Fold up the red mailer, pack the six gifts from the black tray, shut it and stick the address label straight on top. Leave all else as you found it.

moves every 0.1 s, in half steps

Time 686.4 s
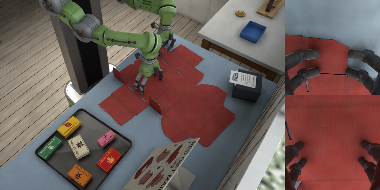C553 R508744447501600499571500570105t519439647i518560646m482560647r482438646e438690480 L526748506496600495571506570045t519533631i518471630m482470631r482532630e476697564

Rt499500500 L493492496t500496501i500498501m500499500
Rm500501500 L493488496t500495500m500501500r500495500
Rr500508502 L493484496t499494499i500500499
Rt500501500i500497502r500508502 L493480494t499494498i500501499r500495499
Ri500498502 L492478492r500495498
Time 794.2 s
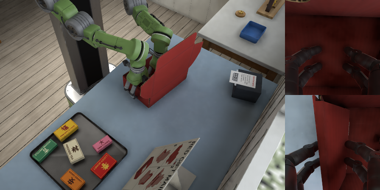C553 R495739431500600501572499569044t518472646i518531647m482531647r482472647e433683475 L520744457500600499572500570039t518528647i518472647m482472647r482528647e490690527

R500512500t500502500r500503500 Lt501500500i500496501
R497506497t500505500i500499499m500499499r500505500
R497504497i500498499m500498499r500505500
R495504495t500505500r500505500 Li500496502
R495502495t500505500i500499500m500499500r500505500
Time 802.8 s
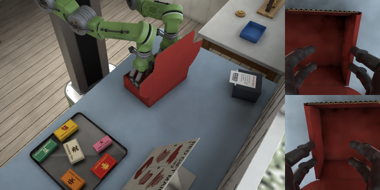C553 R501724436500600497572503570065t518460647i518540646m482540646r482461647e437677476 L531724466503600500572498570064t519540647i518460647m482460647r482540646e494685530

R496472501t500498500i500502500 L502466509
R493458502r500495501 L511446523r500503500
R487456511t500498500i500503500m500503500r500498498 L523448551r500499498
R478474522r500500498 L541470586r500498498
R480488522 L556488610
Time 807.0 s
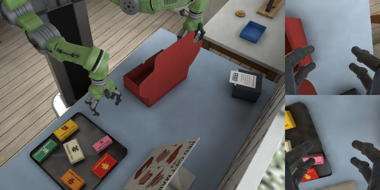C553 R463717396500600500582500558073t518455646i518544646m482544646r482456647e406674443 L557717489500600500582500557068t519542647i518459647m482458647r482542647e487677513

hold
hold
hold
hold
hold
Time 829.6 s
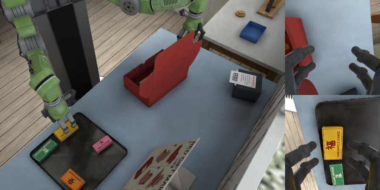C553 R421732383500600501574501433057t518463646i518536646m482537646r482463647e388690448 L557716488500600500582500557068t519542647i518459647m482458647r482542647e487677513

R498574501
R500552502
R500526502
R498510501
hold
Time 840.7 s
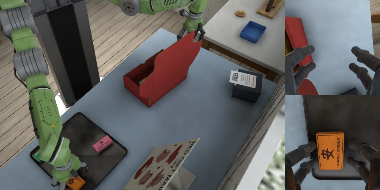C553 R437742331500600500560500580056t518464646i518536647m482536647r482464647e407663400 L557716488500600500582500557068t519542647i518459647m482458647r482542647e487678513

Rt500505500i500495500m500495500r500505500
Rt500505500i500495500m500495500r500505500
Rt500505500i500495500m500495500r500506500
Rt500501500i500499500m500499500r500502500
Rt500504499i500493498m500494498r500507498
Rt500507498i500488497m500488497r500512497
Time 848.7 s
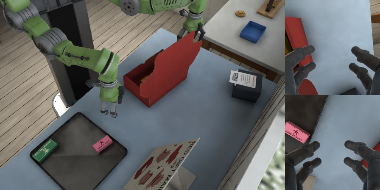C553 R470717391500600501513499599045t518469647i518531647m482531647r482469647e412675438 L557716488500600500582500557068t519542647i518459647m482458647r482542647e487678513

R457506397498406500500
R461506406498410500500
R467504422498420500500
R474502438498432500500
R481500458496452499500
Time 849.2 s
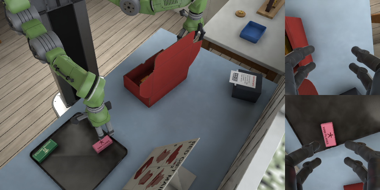C553 R461719369500600501442499582046t518469647i518531647m482531647r482469646e412669427 L557716488500600500582500557068t519542647i518459647m482458647r482542647e487678513

R490500481498476500500
Re500480502
Re499480504
hold
hold
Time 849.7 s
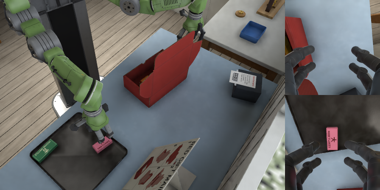C553 R460719367500600500434500575046t518469647i518531647m482531647r482469646e411666426 L557716488500600500582500557068t519542647i518459647m482458647r482542647e487678513

R498498501
R498516501
R500550502
R500580502
R500592502
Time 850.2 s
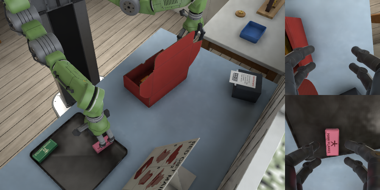C553 R460730367499600501434499575046t518469647i518531647m482531647r482469646e411670426 L557716488500600500582500557068t519542647i518459647m482458647r482542647e487678513

R500586502
R500570502499500498500
R498542500
R498520501
R498504501
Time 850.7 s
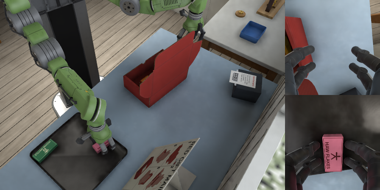C553 R460743367500600500434500575046t518469647i518531647m482531647r482469646e411676426 L557716488500600500582500557068t519542647i518459647m482458647r482542647e487678513

hold
Rt500505500i500495500m500495500r500505500
hold
Rt500505500i500495500m500495500r500505500
Rt500505500i500495500m500495500r500505500
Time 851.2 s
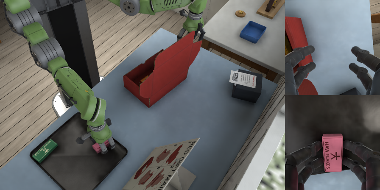C553 R460743367500600500434500575035t518475647i518526647m482526647r482474646e411676426 L557716488500600500582500557068t519542647i518459647m482458647r482542647e487678513

Rt500505500i500495500m500495500r500505500
Rt500501500i500499500m500495500r500505500
Rt500502499i500497499m500497499r500502499
Rt500506498i500492498m500492498r500507498
Rt500510497i500487496m500487496r500512496
Rt500510497i500486496m500486496r500513496
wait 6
R500472502
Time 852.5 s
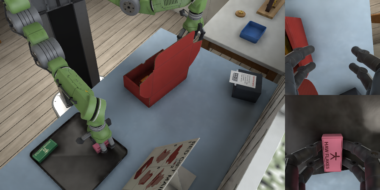C553 R460743367500600500434500575030t518477647i518523646m482523647r482477646e411676426 L557716488500600500582500557068t519542647i518459647m482458647r482542647e487678513

R500442502
R498412501
R499398506500502500500
R508398525500520500500
R523412551501540502500e509464521 Le502502499
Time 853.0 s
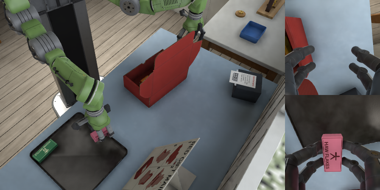C553 R462721370501600499441501581030t518477647i518523646m482523647r482477646e411670428 L557716488500600500582500557068t519542647i518459647m482458647r482542647e487678513

R536448581501560502500
R544478599502574500500
R548500610502584500500
R550498611502590500500
R550500611502594500500
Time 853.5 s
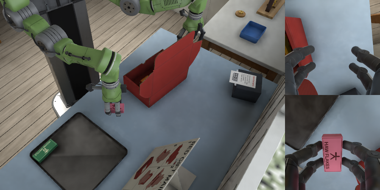C553 R474716395500600499507501600030t518477647i518523646m482523647r482477646e413672439 L557716488500600500582500557068t519542647i518459647m482458647r482542647e487678513

R550500609502592500500
R550500609502586500500
R555498606502578500500
R563498599502562499500
R572498593500544498500
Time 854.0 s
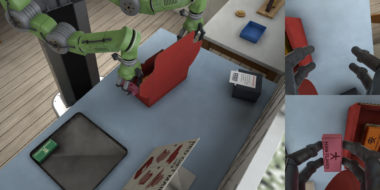C553 R489716422500600500567500574030t518477647i518523646m482523647r482477646e420677449 L557716488500600500582500557068t519542647i518459647m482458647r482542647e488678513

R577498589500524498500
R580498587
R578496587
R578496587
R580496585
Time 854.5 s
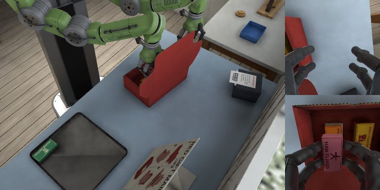C553 R510717444499600499572501569030t518477647i518523646m482523647r482477646e435674456 L557716488500600500582500557068t519542647i518459647m482458647r482542647e487678513

R578500585
R570520576
R557544561
R533562535
R511566513
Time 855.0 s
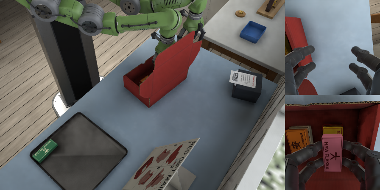C553 R525726459499600499572501569030t518477647i518523646m482523647r482477646e448666463 L557716488500600500582500557068t519542647i518459647m482458647r482542647e487678513

R500556502
R497540497
R499520498
R496508499
hold
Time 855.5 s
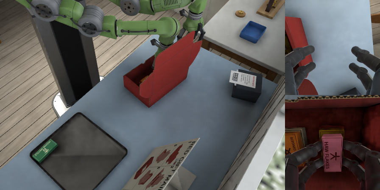C553 R525734459500600500572500569030t518477647i518523646m482523647r482477646e448667463 L557716488500600500582500557068t519542647i518459647m482458647r482542647e487678513

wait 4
R496498499
hold
hold
hold
Rt500505499i500493498m500493498r500506498
Rt500499500i500499500m500499500r500501500
Ri500501500m500501500r500499500
Rt500499500i500502500m500502500r500499500
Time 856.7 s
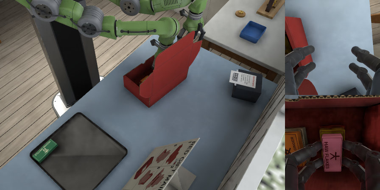C553 R525734459500600500572500569034t518475647i518525647m482524647r482475647e447668463 L557716488500600500582500557068t519542647i518459647m482458647r482542647e487678513

Rt500498500i500502500m500502500r500498500
Rt500497500i500503500m500503500r500497500
Rt500495500i500504500m500505500r500495500
Rr500497500
Rr500498500
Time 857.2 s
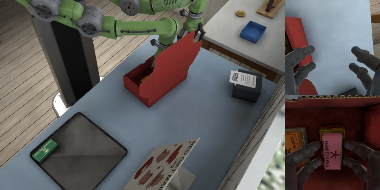C553 R525734459500600500572500569043t518470647i518529647m482530647r482471647e448668463 L557716488500600500582500557068t519542647i518459647m482458647r482542647e487678513

Ri500501500
R496480499
R496450499
R481424485
R455414465
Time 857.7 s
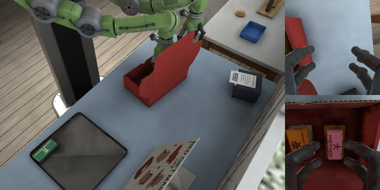C553 R523723456501600500572500569044t518470647i518530647m482530647r482470647e446668462 L557716488500600500582500557068t519542647i518459647m482458647r482542647e487678513

R426432439
R406462420
R394490409t500498500i500502500m500502500r500498500
R392500408
R392500408
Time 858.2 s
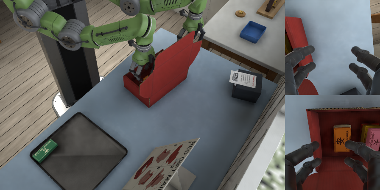C553 R499716436502600500572499569047t518468647i518531647m482532647r482469647e429678455 L557716488500600500582500557068t519542647i518459647m482458647r482542647e487678513

R392500408
R393500406
R393500406499502504500
R393500406501512504500
R391500406500526502500
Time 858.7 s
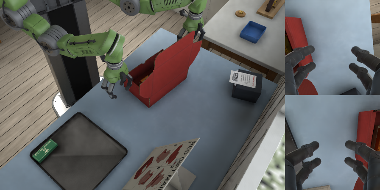C553 R472716413501600501576499565048t518468647i518532647m482532647r482468647e411681449 L557716488500600500582500557068t519542647i518459647m482458647r482542647e488678513

R391500406500540502500
R392502408500550502500
R393500406500558502500
R391500406500562502500
R391500406500566502500
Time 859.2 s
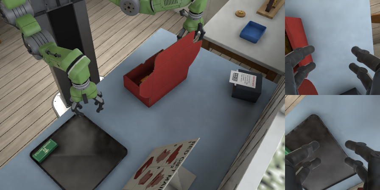C553 R445716389501600500597499524048t518468647i518532647m482532647r482468647e399682444 L557716488500600500582500557068t519542647i518459647m482458647r482542647e488678513

R393500406500568502500
R393500406500568502500
R393500406500568502500
R393502415500564502500
R395504425500560502500
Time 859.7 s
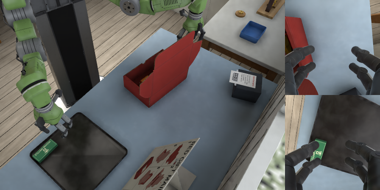C553 R418717366501600501594499466048t518468647i518532647m482532647r482468647e392682434 L557716488500600500582500557068t519542647i518459647m482458647r482542647e488678513

R406508445500552502500
R422512465498546501500
R446510483498532501500
R472504495500516502500
hold
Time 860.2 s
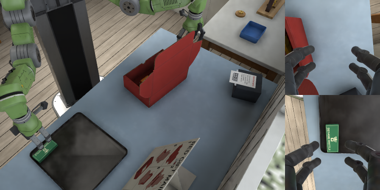C553 R404719360500600501581500441048t518468647i518532647m482532647r482468647e387684430 L556716488500600500582500557068t519542647i518459647m482458647r482542647e488678513

hold
hold
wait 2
R501500502
hold
hold
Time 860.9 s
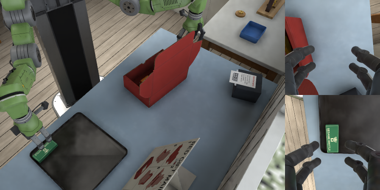C553 R405719360500600500581500441048t518468647i518532647m482532647r482468647e387684430 L556716488500600500582500557068t519542647i518459647m482458647r482542647e488678513

hold
R500532498t500498500i500502500m500502500r500498500e500516502 Le502498499
R501568494
R501590494t500499500
R501590494498500500500
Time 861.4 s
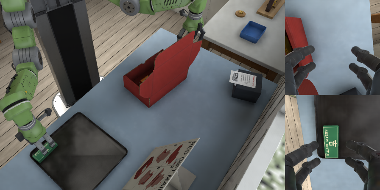C553 R405730359500600501581501441051t518466647i518533647m482534647r482467647e387690430 L557716488500600500582500557068t519542647i518459647m482458647r482542647e487678513

R500580498
R500560502
R500530502
R500510502
hold
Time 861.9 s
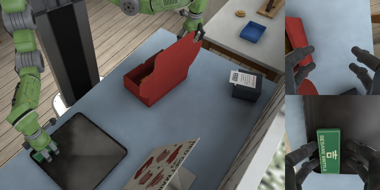C553 R405743358500600500581500441051t518466647i518533647m482534647r482467647e387694432 L556716488500600500582500557068t519542647i518459647m482458647r482542647e487678513

Rt500503500i500497500m500497500r500503500
Rt500505500i500495500m500495500r500505500
Rt500505500i500495500m500495500
Rt500506500i500495500m500494500r500505500
Rt500506500i500495500m500494500r500505500
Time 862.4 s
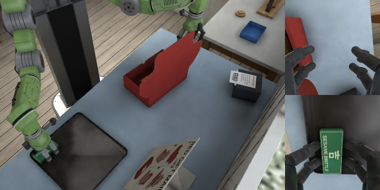C553 R405743358500600500581500441040t518472647i518528647m482529647r482471647e387694432 L557716488500600500582500557068t519542647i518459647m482458647r482542647e487678513

Rt500506500i500495500m500494500r500505500
Rt500502500i500499500m500499500r500501500
Rt500505498i500493498m500493498r500505498
Rt500508497i500488496m500488496r500511497
Rt500511496i500484495m500485495r500514496
Ri500485496m500486496
Rt500510497i500486496
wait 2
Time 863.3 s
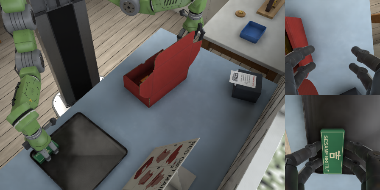C553 R405743358500600500581500441035t518475647i518526646m482525646r482474646e387694432 L557716488500600500582500557068t519542647i518459647m482458647r482542647e487678513

R498466501
R500428502
R501390502
R512378511500494500500
R545400535500476500500
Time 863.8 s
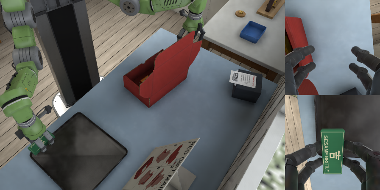C553 R407722360500600499583499444035t518475647i518526646m482525646r482474646e388688430 L556716488500600500582500557068t519542647i518459647m482458647r482542647e487678513

R582438563502454500500
R604472581502434500500
R611488586502420500500
R614498589502410500500
R614500589502408500500
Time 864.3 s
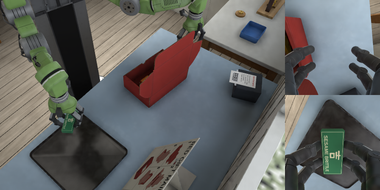C553 R434716380499600499600501505035t518475647i518526646m482525646r482474646e394681440 L557716488500600500582500557068t519542647i518459647m482458647r482542647e487678513

R614500589502408499500
R612498591500412498500
R612498591500422498500
R610498592500436498500
R607498596502458499500
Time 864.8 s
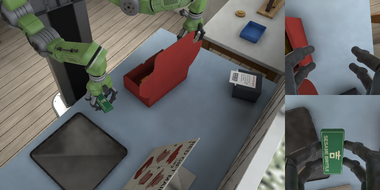C553 R463717402499600499575501566035t518475647i518526646m482525646r482474646e404680446 L557716488500600500582500557068t519542647i518459647m482458647r482542647e487678513

R604498597502480499500
R604498597
R604498597
R606496599
R604498599
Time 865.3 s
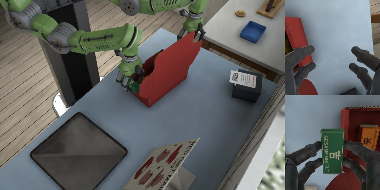C553 R491717427499600500572501570035t518475647i518526646m482525646r482474646e420679450 L557716488500600500582500557068t519542647i518459647m482458647r482542647e487678513

R602504597
R594514588
R567542563
R537568536
R511572515
